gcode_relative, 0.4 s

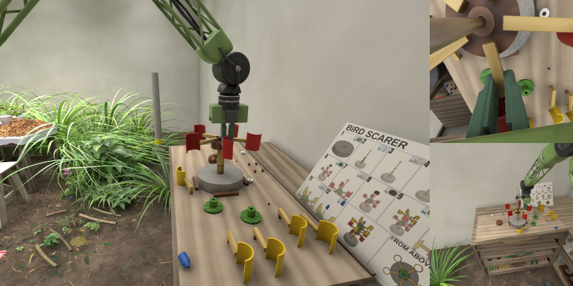R 840 -219 176, 0 0 -100, 93 -38 0, 11. Base. Camera 433 -738 413, 54 78 -32, 83 -56 3

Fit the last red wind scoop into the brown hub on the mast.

G91 G1 X0.0 Y0.3 Z-2.5 A0.0 B0.0 C0.0 S0.0
